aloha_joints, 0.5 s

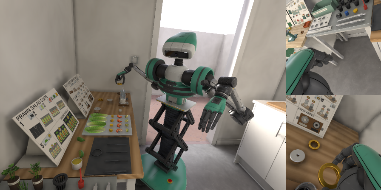R joints -41 14 95 120 71 -86 -4, 75 -623 972, 13 10 -99, 68 -73 1, 32, tips 15 14 124, 15 80 125, 7 43 68, -10 41 61, -22 40 55. L joints -6 56 43 134 67 -98 18, 371 386 1064, 0 0 -100, -100 0 0, 96, tips 15 12 123, 21 -106 124, 4 -106 125, -13 -107 122, -28 -104 102. Torso joints 269. Base. Camera 1052 570 1397, -71 -62 -33, -68 73 10
[-0.103, 0.980, 0.749, 2.339, 1.170, -1.703, 0.312, 1.00, 0.015, 0.012, 0.123, 0.021, -0.106, 0.124, 0.004, -0.106, 0.125, -0.013, -0.107, 0.122, -0.028, -0.104, 0.102, -0.718, 0.246, 1.654, 2.090, 1.240, -1.494, -0.074, 0.34, 0.015, 0.014, 0.124, 0.015, 0.080, 0.125, 0.007, 0.043, 0.068, -0.010, 0.041, 0.061, -0.022, 0.040, 0.055, 0.269, 0.000, 0.000, 0.000]

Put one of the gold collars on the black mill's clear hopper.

[-0.102, 0.980, 0.749, 2.338, 1.171, -1.703, 0.312, 1.00, 0.015, 0.012, 0.123, 0.021, -0.106, 0.124, 0.004, -0.106, 0.125, -0.013, -0.107, 0.122, -0.028, -0.104, 0.102, -0.687, 0.056, 1.621, 2.220, 1.222, -1.470, -0.124, 0.18, 0.015, 0.019, 0.124, 0.015, 0.075, 0.125, 0.007, 0.043, 0.069, -0.010, 0.040, 0.061, -0.021, 0.040, 0.055, 0.269, 0.000, 0.000, 0.000]
